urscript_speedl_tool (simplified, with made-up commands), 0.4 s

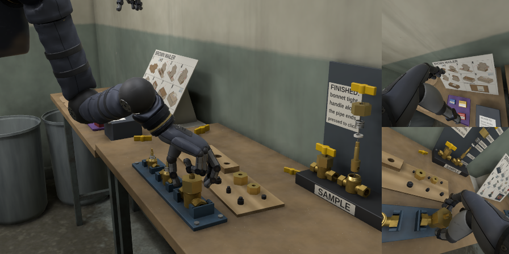R -7 375 811, 0 100 -1, 100 0 -2, 50, tips 15 14 124, 24 79 125, 6 80 125, -10 40 66, -22 39 59. L -216 20 1490, 0 100 0, -48 0 -88, 96, tips 15 12 123, 21 -106 124, 4 -106 125, -13 -107 122, -28 -104 102. Base. Camera 448, -1 30 95, 100 3 0

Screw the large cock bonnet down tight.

right: speedl(in_tool([0.000, 0.000, 0.000, 0.01, 0.00, -0.01]), a=5)
right: rq_move(139)
right: set_thumb([-0.001, 0.011, 0.000])
right: set_index([0.000, -0.010, 0.000])
right: set_middle([0.000, -0.010, 0.000])
right: set_ring([0.000, 0.000, 0.000])
right: set_little([0.000, 0.000, 0.000])
left: speedl(in_tool([0.000, 0.000, 0.000, 0.00, 0.00, 0.00]), a=5)
left: rq_move(0)
left: set_thumb([0.000, 0.000, 0.000])
left: set_index([0.000, 0.000, 0.000])
left: set_middle([0.000, 0.000, 0.000])
left: set_ring([0.000, 0.000, 0.000])
left: set_little([0.000, 0.000, 0.000])
set_base([0.000, 0.000, 0.000])
